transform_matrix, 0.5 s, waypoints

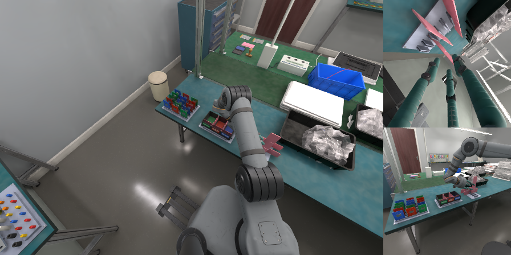R 505 94 874, 0 -91 -42, 100 0 0, 40. Base. Camera -2 207 1584, 45 30 -84, 56 -83 0
matrix: 0.001 1.000 0.002 0.505 0.424 0.001 -0.905 0.094 -0.905 0.002 -0.424 0.874; gripper: 0.040
base: 0.000 0.000 0.000

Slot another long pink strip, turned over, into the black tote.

matrix: -0.023 1.000 -0.008 0.512 0.423 0.003 -0.906 0.072 -0.906 -0.024 -0.423 0.864; gripper: 0.000
